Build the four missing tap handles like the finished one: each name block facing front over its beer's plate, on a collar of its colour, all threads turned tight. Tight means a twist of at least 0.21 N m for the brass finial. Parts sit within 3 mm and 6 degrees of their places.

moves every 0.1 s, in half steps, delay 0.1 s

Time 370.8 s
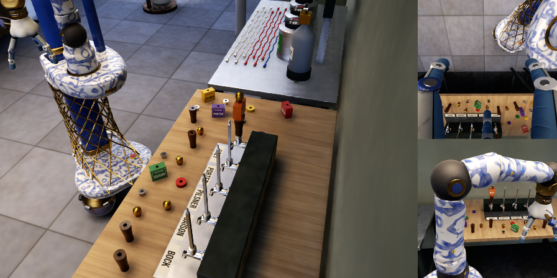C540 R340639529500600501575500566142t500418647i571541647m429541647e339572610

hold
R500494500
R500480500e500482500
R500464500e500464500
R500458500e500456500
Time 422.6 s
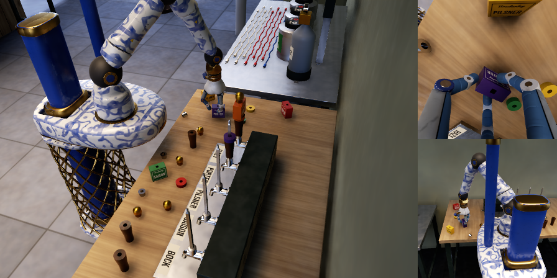C540 R499722561500600500600500497037t500474647i524514647m478513647e461589544

Rt500502499i499500499m501499499
Rt500504498i494497498m505497498
Rt500507496i490495495m510495495
R500496500t500508497i488493495m512494495
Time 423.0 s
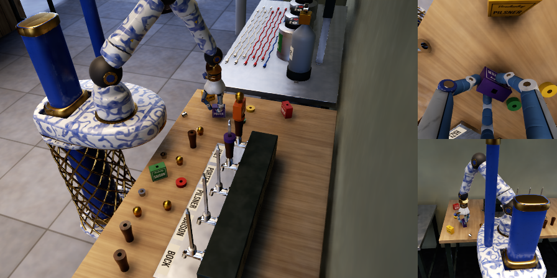C540 R499722561500600500600500497032t500478647i522513647m479512647e461589544

R500478500500498500500t500506498i490495496m510495496
R500458496
R501438474500490500500
R506424454500482500500m510496496
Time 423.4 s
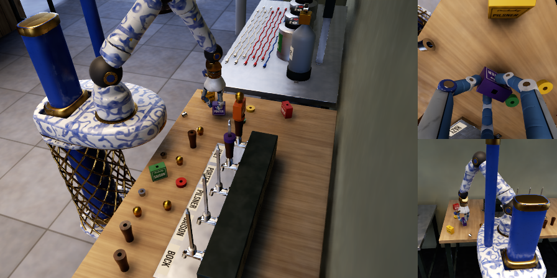C540 R499716560500600500600500499030t500479646i522512646m480511646e456584540

R508422442500478500500t500506497i489495495m511495495
R506424435499474502500t500507497i488495495
R507424433499474502500m512495495
R507424433498474499500
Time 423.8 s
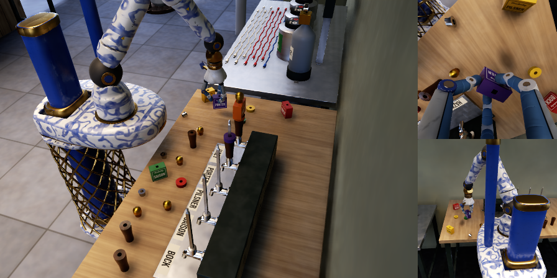C540 R500701549500600501599500515029t500479646i521512646m480511646e450576530

R507426433498472499500
R507424433499472502500
R507424433499474502500
R507426433497474501500
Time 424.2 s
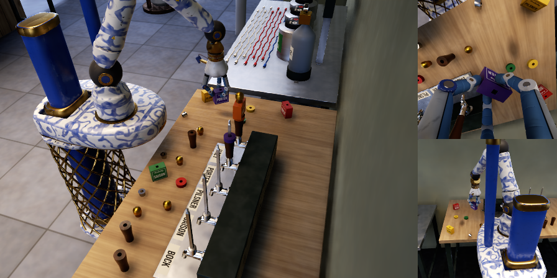C540 R501684534500600501594500535029t500479646i521512646m480511646e440569519

R507426433498474499500
R509424434500474500500
R507424433499474502500
R507426433497474501500
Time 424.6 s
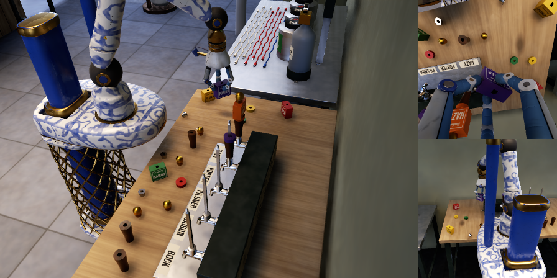C540 R503667519500600501585499553029t500479646i521512646m480511646e431565514

R506426435498474499500i488496496m512496495
R506428435498472499500
R507432428497472501500
R510438423499472502500
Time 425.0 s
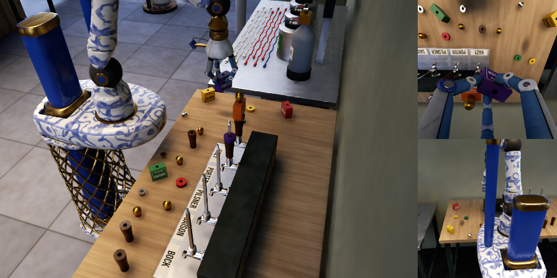C540 R505650504501600500572499570029t500479646i521512646m480512646e427564511

R511452415500472500500
R510468408498472499500
R510488403498472499500
R511506401498472499500
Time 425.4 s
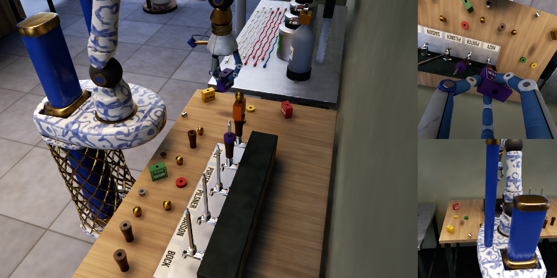C540 R507640485500600501555500583029t500480646i522512646m480512646e429565507

R510518403498474499500t500505498i487495495m513496495
R509522411498476499500
R507520433498480499500
R506516454498486499500
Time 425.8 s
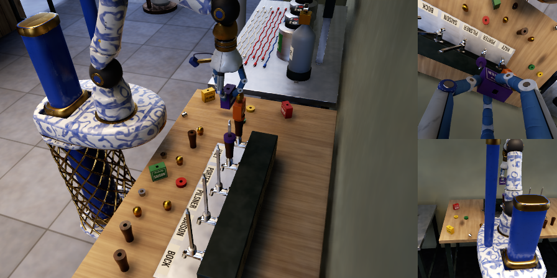C540 R509643464500600501537499593029t500480646i522512646m481512646e437568500

R502508477
hold
hold
hold
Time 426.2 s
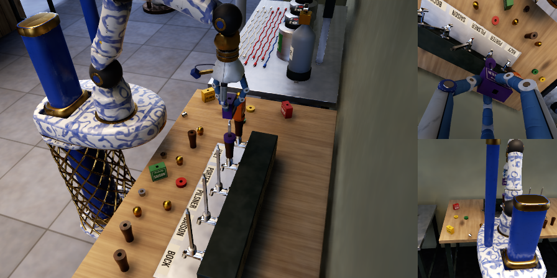C540 R510645458500600500531500595029t500480646i522512646m481512646e439570497

R500500500
hold
hold
R500514500500496500500
R498530499499494502500
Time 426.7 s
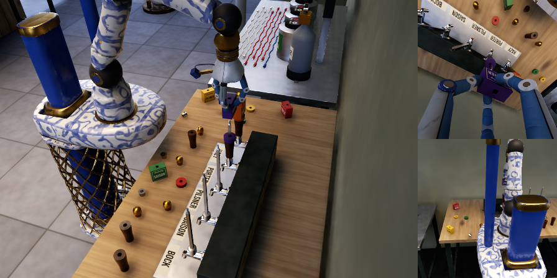C540 R510645458500600500531500595029t500480646i522512646m481512646e439570497

R498532499t500504498i486496494
R500528500500498500500
R500526500
R500528500
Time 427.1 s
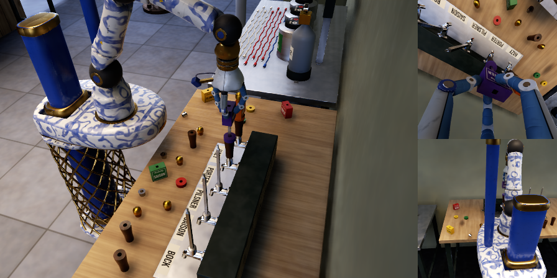C540 R509652457500600500528500596029t500479646i521512646m480512646e440570496

R500534500
R501538498
R501540498t500504499i487496495e515506501
R501540498
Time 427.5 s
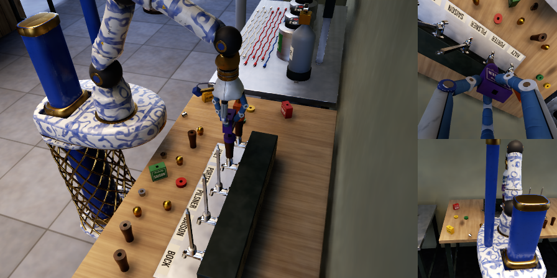C540 R509660457500600500528500596029t500479646i521512646m480512646e442571495

R499532497
R499522497t500503499i490497496m510497496
R500512500t500501500i497499499m503499499
Rt500499500i501500500m499500500
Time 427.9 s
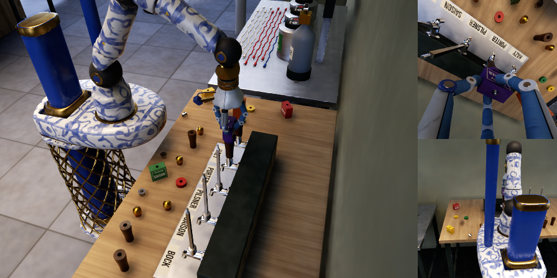C540 R510667457500600500528500596030t500479646i522513646m480512646e445573495

Rt500498500
Rt500498500i501501500m499501500
Rt500497500i502501500m498501500
Rt500494500i504503500m495503500
Rt500494500i504503500
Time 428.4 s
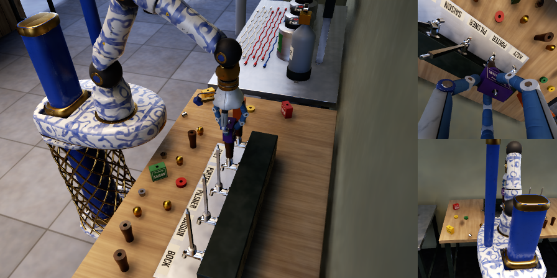C540 R510667457500600500528500596036t500476646i524514646m478513647e445573495

Rt500495500i502501500
hold
Rt500498500
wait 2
Rt500497500i502501500m497501500
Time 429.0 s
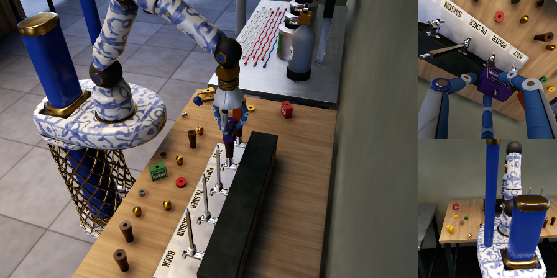C540 R510667457500600500528500596046t500469646i527515646m473516647e445573495

hold
Rm498501500
hold
R500488500
R499466502
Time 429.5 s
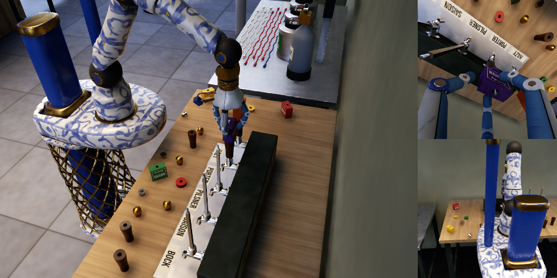C540 R510667457500600500528500596050t500467646i528516646m471516647e445573495

R492448516500498500500
R482438542500494500500
R472446569500490500500
R466468586502486501500
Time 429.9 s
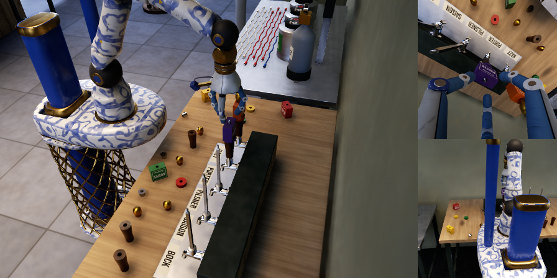C540 R507655464500600499525500597050t500467646i529516646m471517647e439569499

R463490593502484501500
R463508593502484501500
R466532586501486503500
R472560573501486503500
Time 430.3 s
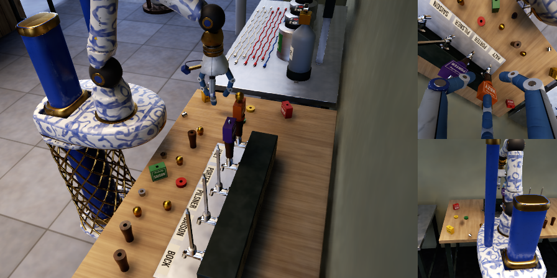C540 R499654484500600500514500599050t500467646i529516646m471517647e427564506

R476576564502484501500
R477580562500484500500
R476580561500486500500t500501500i498499500m503498499
R476580561503486499500t500505499i493496498m508496498
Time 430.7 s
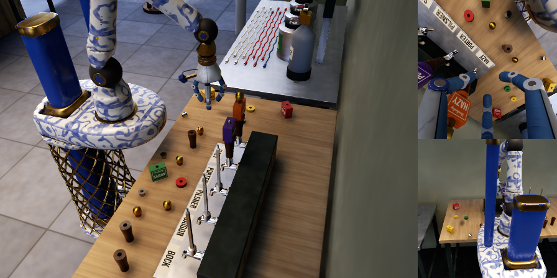C540 R493671498500600499502501600050t500467646i529516646m471517647e426564509

R476580561503486499500t500501500i499499500m502499500
R476580560500486500500i501501500m499501500
R477580562500484500500t500499501i503502501m497502501
R477580562500484500500
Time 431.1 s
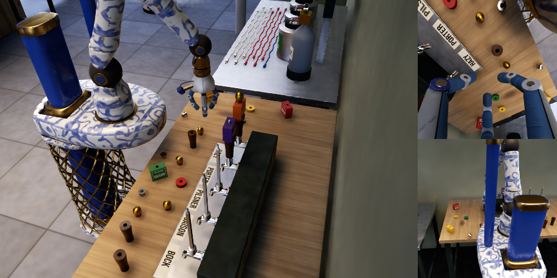C540 R488689512499600500491500600045t500468646i526515646m474515646e432566510

R476578560500486500500
R476578560501486498500
R480568552503488499500
R484550539502490501500
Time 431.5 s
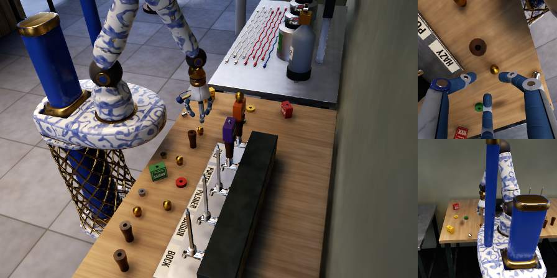C540 R483707525500600500479500598047t500469647i527516646m473516647e445571515

R492530523
R496512509501498498500
hold
hold
